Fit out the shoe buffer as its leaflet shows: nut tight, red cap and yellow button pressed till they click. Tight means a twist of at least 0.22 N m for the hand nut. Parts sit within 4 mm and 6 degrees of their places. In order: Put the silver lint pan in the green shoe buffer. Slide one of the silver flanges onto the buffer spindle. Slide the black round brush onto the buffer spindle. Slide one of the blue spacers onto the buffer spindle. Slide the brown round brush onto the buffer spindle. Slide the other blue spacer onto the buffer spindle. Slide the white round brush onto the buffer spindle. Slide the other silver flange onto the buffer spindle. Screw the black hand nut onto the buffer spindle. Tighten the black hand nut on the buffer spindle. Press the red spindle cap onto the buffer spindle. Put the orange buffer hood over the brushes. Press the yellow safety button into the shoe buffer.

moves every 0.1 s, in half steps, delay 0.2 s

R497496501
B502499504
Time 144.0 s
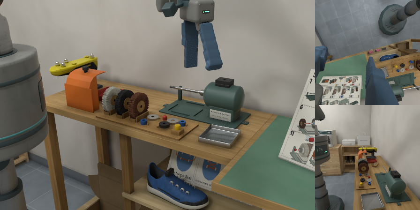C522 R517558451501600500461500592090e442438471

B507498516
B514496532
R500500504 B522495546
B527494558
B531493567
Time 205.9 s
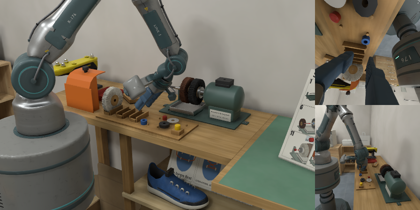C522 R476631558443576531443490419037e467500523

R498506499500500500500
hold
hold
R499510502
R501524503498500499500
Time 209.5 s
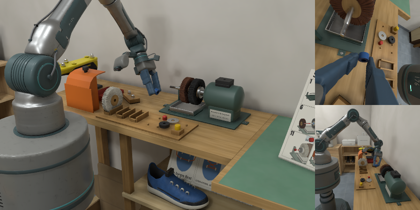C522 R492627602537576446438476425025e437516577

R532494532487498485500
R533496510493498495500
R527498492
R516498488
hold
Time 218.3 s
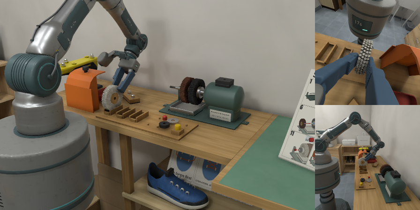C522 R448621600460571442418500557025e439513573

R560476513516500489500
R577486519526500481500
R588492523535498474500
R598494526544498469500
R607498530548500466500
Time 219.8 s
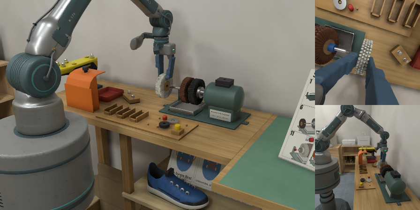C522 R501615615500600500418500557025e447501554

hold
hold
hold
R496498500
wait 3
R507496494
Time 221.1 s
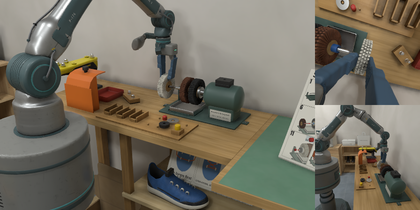C522 R503615613500600500418500557025e448501553

R504496495
hold
hold
hold
R514496489
R529496478
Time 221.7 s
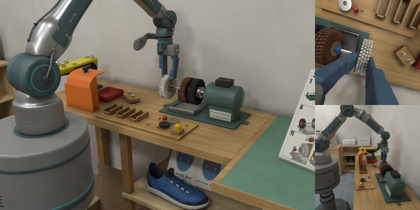C522 R505615612500600500418500557025e449501553

R539498471
R537498470
R528498477
R518500484500500500510
R508498492498500499504
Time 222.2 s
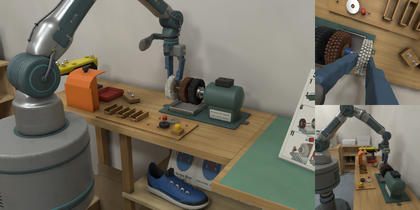C522 R513615606500600501418499557025e453502550

hold
hold
hold
hold
R498488499498500495500
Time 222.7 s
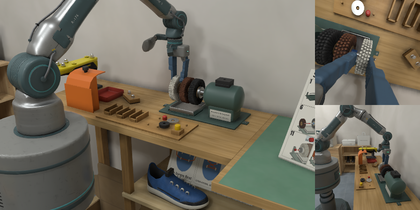C522 R515615605500600500418500557029e454503550

R498480499495500491500
R498476499494500489500
R499478497494500489500
R502484495494500493500
R506492492
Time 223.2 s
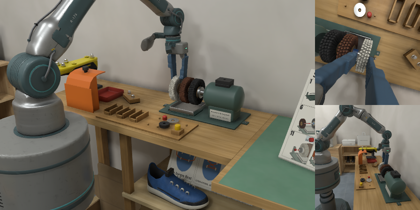C522 R515611605507600496418508557029e451500550

R510498491
R508498491
hold
hold
hold
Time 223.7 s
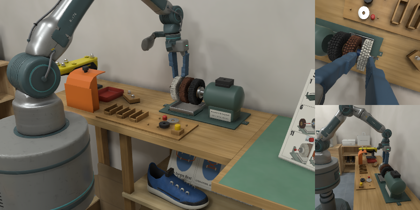C522 R517611603508600494418510557029e451500550

hold
R492486503
R484476502
R478474486504496500500
R476482465509490500500
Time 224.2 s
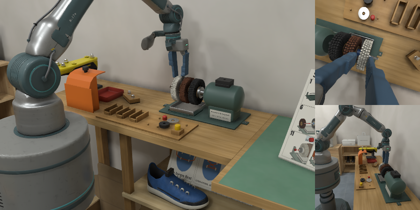C522 R515608603508600495418510557029e450499549

R480492452515482500500
R481502448521476503530
R483510449524474504500
R485514454524472504500
R486516457525472502500
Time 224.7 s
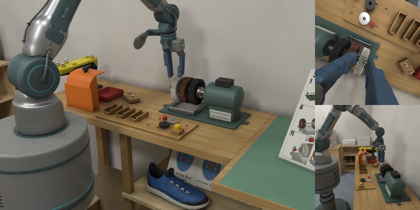C522 R510608592507599511410501543031e445490537

R486518457525472502500
R486520457525472502500
R487522459525472502500
R486522461523472502500
R486524461523472502500
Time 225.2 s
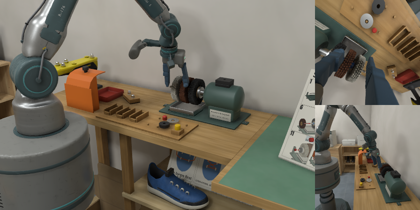C522 R507614581499594535402492517059e447488526

R486526461525472502500
R486528463525472502500
R486530463525472502500
R486534463523472502500
R488542462522476501500
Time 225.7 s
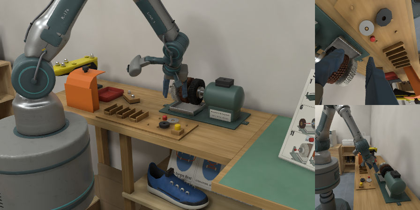C522 R504621571486583553401490489059e458493519

R487548464517482501500
R490546474508490501500
R494538489502496501500
R496520498
hold
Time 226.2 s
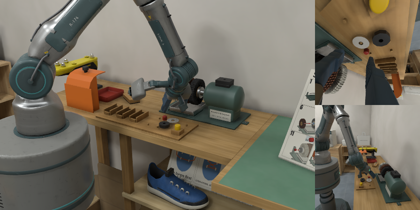C522 R503633564477576561404491474059e471502515

hold
hold
hold
R498512499
R499524497501500498500
R502530496
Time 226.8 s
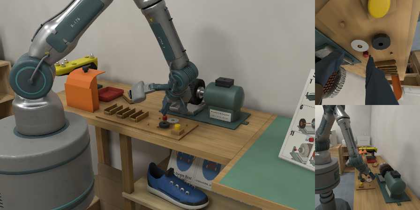C522 R503635563477576560404491474059e472504516

R501526498
R500518500
R502510501
hold
hold
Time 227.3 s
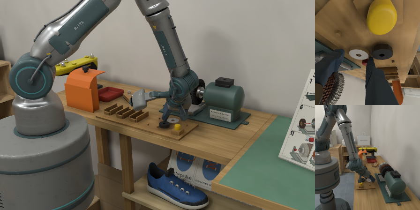C522 R503642563477576561404492474059e476508516

hold
R498498499498500499460
R498498499498500499460
R498498499500500500460
R496498500500500500460
R496498500500500500490
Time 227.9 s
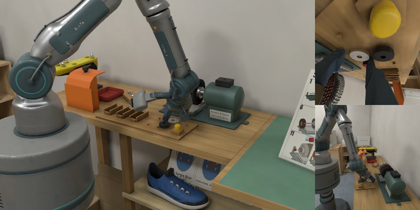C522 R504642563477577560404492474046e476508516

R497498501500500500490
R498498499500500500490
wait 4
R497482501
R497464501
R491452505495498496500
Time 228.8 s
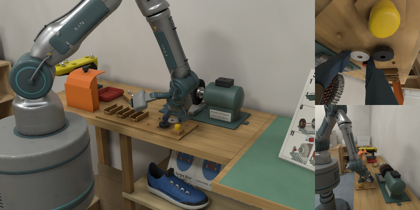C522 R504641563477577560404492474045e476507516

R484452512488494493500
R477458523477488488500
R474466530468482484500
R471476535459478480500
R472482538454476475500
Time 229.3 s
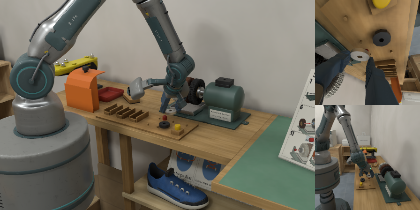C522 R500630568480587546406495467045e462496522

R475484542450474474500
R477486542450474474500
R481490544450474474500
R485492544451474472500
R489494545449476471500
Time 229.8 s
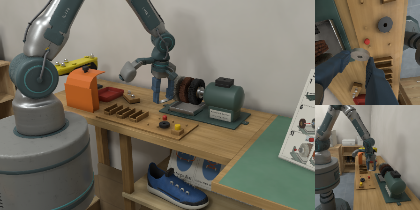C522 R493627579496600500415497448045e447492539

R491494546449476471500
R494492548451474472500
R498492549451474472500
R502494549450474474500
R506494551452476475500
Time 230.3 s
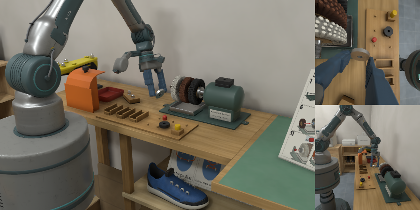C522 R491626591522590462426490433045e439502562

R510496552458478477500
R515496550465482480500
R523498543477488488500
R528500530488492493500
R529500508
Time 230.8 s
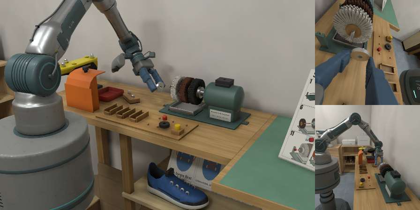C522 R494625605547563439436477427045e435521581

R523500493498498499500
R514498489
R505498493
hold
hold
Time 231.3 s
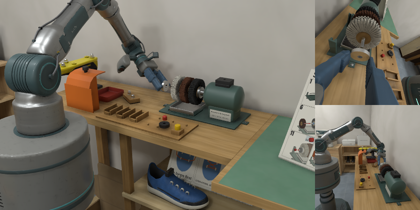C522 R499625607550560438438475426045e437524582

hold
hold
R502498496
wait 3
R508496491
R517494486502502501500
R517496486
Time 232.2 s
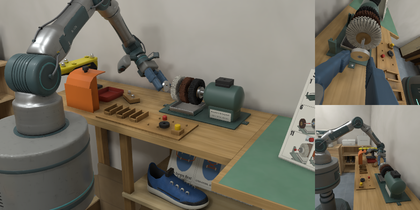C522 R500625607550560438438475426045e438524582

R514496489
R510498491
R510496491
hold
hold
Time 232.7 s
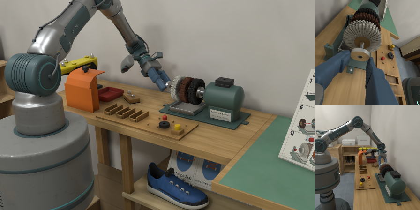C522 R504625604549561438437475426045e440523580

R499498497
hold
R502498496
R511498490
R521498481
R527496479
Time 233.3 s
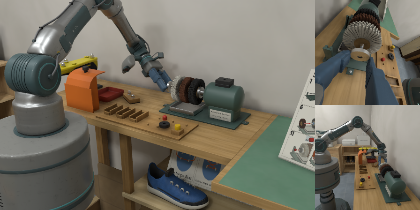C522 R506625603549561438437475426045e441523580

R524496480
R518498484
R511498490500500500512
R505498493
hold
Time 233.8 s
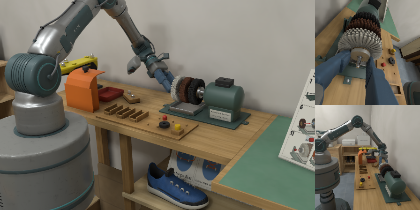C522 R511625600549561438437475426045e444523578

hold
hold
hold
hold
hold
hold
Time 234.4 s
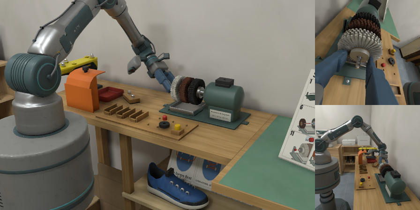C522 R511625599549561438437475426057e444523578

hold
R492488503
R479476508
R458466506504500502500
R446462494508500506500
R442466468517502512500
R446476444522502519496
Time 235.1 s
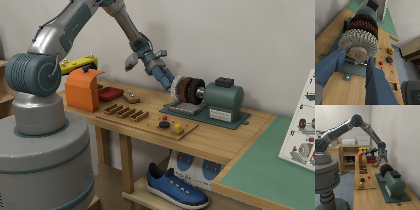C522 R505620601549562439438476426057e439516576

R456486417531502524500
R466494400537502530500
R479504388540502533500
R489510386542504534500
R501518389542504534500
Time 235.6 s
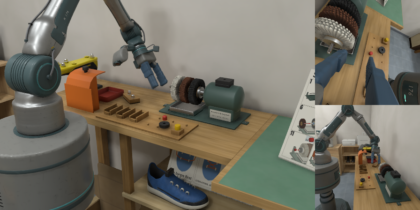C522 R493616582534584458441484421053e435492550

R508524392540502533500
R515534402535502529500
R520540415531502524500
R517550436522502519500
R514558454512500512500
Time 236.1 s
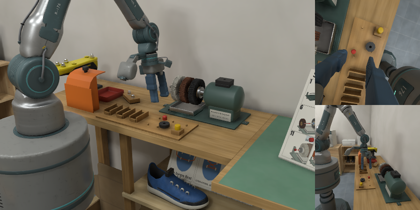C522 R495624554507599492443498418053e442485526

R506552476505500504500
R499536493
R496516498
hold
R498498499
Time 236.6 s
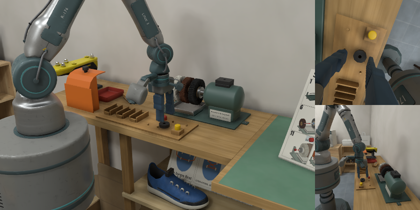C522 R498637545500600501442501418053e453491525

hold
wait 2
R497498503
R496496505
hold
hold
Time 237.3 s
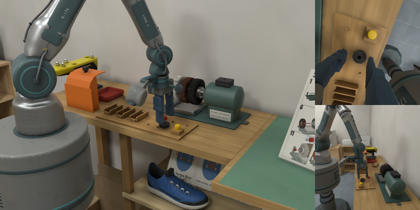C522 R498637546500600501442501418053e453491525

hold
R498512499
R499524497
R501530498499498502500
R500526500
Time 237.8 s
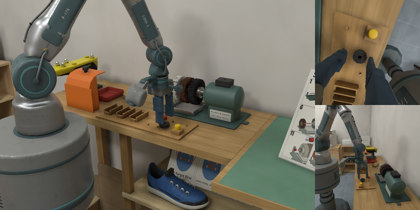C522 R498640546500600501442501418053e455492526

R499518502
R499510502
R499502502
hold
R497498501501500498460
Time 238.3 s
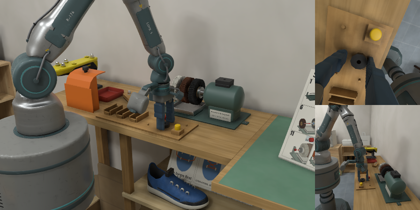C522 R499644546499600500443500418053e459496528

R498498499500500500460
R498498499500500500460
R498498499500500500460
hold
hold
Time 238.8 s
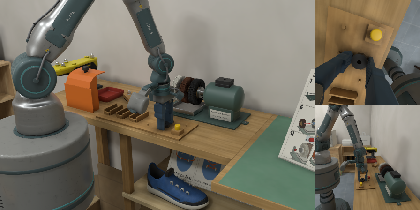C522 R499644546499600500443500418040e459496528

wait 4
R497480501
R497464503498500499500
R497458512495496498500
R498464525490492498500
R498470539481486498500
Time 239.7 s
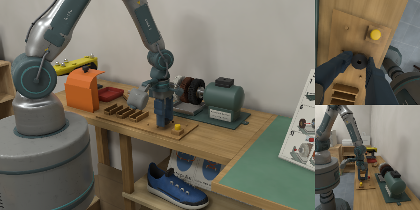C522 R498639547500600499444499417040e455493527

R498474545470478498500
R497476547460470496500
R500476546455464493500
R500478544451462492500
R500480544450462493500
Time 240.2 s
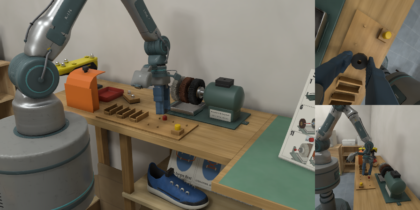C522 R498631560508594466466471411040e450495542

R502482545450462493500
R501482546450462493500
R501480546450462493500
R501480546450462493500
R501482546450462493500
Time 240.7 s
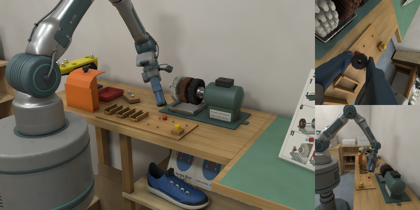C522 R499627571528572436491436424040e446507564

R501484548450460493500
R502482549450460493500
R502482549450462493500
R504482550450462495500
R503484552450462495500
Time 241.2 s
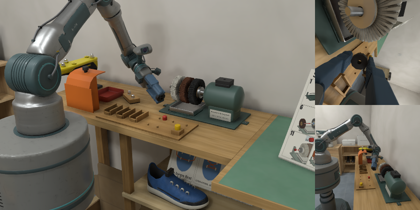C522 R500622587559533426508407465040e439523581

R503484554452462494500
R502484555457466494500
R502486555467472496500
R502488551475480498500
R500488544485488500500
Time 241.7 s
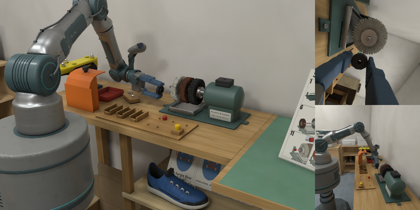C522 R500618601578505438508400503040e432536591

R501492533494494499500
R501494518
hold
R499498497
hold
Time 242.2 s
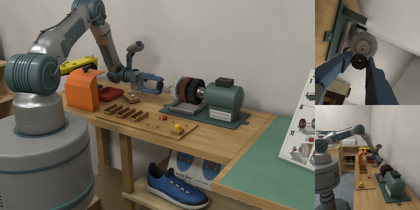C522 R500617609582500443507401510040e430540593

hold
hold
R502498495
hold
R502496495
hold
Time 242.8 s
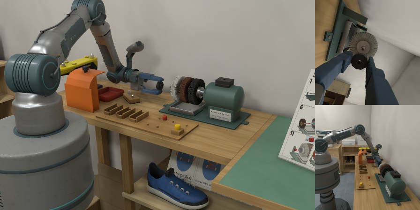C522 R501617608582500443507401510040e430540593

hold
hold
R511500500
R524502504
R533504506499502502500
R533502506
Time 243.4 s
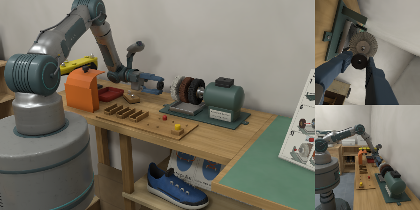C522 R502617609582500443507401510040e432541593

R524500500
R517500496
R512498492
R510498491
R506496492
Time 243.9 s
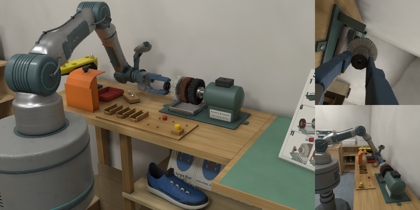C522 R509618609581501442508401511040e435543592

hold
hold
hold
R510498491
R520498485
R519498482503500499500
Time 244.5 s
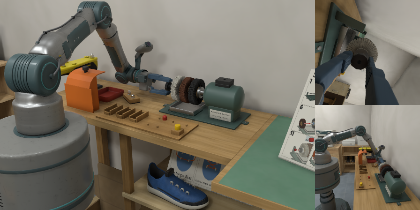C522 R511618608581501442508401510040e436543592

R512498488506500496500
R504498491515500491500
R499498493522500486500
R496498494528500482500
R495498491531500479500
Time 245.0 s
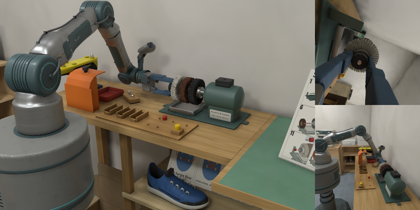C522 R513618606582501442503400503040e438542591

R495500491534500478500
R497500492531500479500
R496500494524502484500
R498500495517502490500
R497500497509500495500
